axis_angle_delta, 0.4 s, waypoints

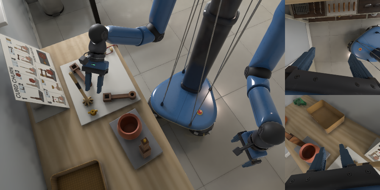R 552 -365 295, 70 13 -70, 21 -98 2, 39. L 513 288 181, 10 -2 -99, -79 -60 -7, 94. Base. Camera 821 -1 1054, -39 -20 -90, -42 91 -2

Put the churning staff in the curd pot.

right position: -2.9 -9.6 5.4; rotation: 0.49 0.60 0.63 1.8; gripper: 4.2
left position: 0.0 0.0 0.0
base: 0.0 0.0 0.0
